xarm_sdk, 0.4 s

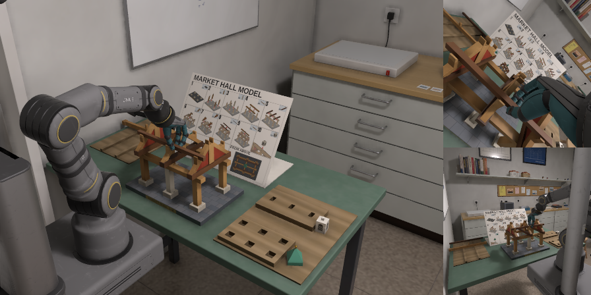R 366 29 196, 1 3 -100, 100 0 1, 7, tips 13 29 104, 18 49 105, 3 49 105. Base. Camera -443 -777 803, 69 54 -48, 62 -79 0
arm.set_servo_cartesian([366.2, 28.7, 195.5, 179.4, -1.9, 89.8])
arm.set_gripper_position(79)
arm.move_thumb(13.5, 28.7, 104.5)
arm.move_index(17.6, 48.7, 105.4)
arm.move_middle(3.5, 49.0, 104.6)
base.move(0.0, 0.0, 0.0)

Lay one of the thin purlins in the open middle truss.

arm.set_servo_cartesian([366.5, 29.2, 194.4, 179.5, -2.6, 89.9])
arm.set_gripper_position(119)
arm.move_thumb(13.2, 26.0, 104.5)
arm.move_index(17.8, 51.1, 105.3)
arm.move_middle(3.4, 51.1, 104.5)
base.move(-0.1, -0.2, 0.0)
